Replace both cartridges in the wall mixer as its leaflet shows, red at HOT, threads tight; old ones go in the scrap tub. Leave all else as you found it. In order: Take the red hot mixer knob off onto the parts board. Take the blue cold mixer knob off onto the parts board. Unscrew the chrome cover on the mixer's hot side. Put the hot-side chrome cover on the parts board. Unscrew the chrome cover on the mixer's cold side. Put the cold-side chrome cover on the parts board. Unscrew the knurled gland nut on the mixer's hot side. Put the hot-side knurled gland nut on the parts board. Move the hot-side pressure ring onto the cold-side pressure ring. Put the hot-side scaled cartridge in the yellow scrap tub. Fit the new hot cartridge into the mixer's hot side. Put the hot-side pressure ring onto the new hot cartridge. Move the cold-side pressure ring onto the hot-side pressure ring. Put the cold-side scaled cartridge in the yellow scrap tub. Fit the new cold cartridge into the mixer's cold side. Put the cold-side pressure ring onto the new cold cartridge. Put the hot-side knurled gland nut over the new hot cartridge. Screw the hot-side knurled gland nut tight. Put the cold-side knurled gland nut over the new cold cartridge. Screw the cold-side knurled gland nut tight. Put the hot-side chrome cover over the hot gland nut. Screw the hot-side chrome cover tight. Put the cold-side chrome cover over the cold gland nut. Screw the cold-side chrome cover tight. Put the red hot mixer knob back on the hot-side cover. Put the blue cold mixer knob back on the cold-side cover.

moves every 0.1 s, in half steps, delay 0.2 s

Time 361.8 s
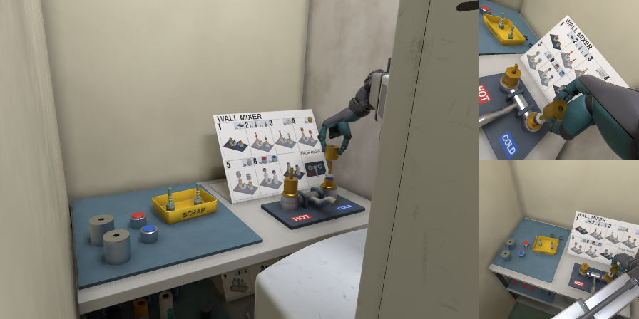C516 R575565499500600500422500563033t515523622i524571623m506571623r492528566l483531557e593516460

R499536502
R499538502
R500540500
R499538502t502516496r500501498
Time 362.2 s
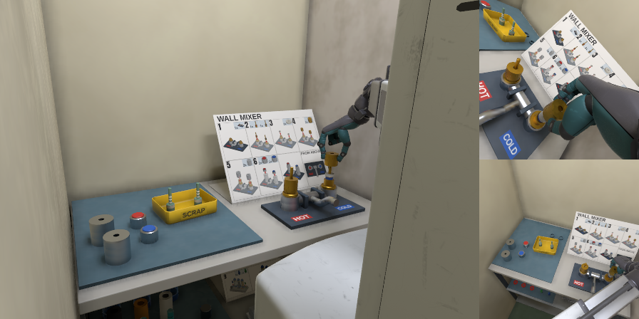C516 R575572499499600500422500563033t515523622i524571623m506571623r492528566l483531557e593522460

R500538500
R500532500
R500524500
R499518502
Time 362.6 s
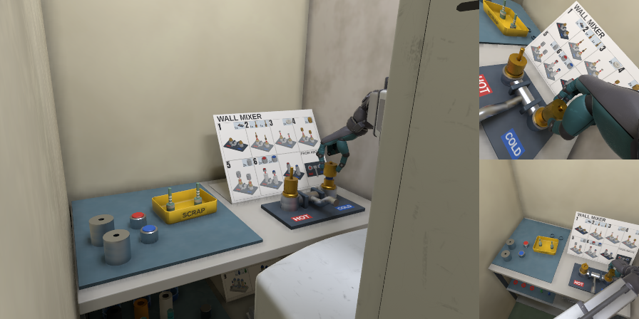C516 R575580499499600500422500563033t515523622i524571623m506571623r492529565l483531557e593529460

R499514502
hold
R500502500
hold
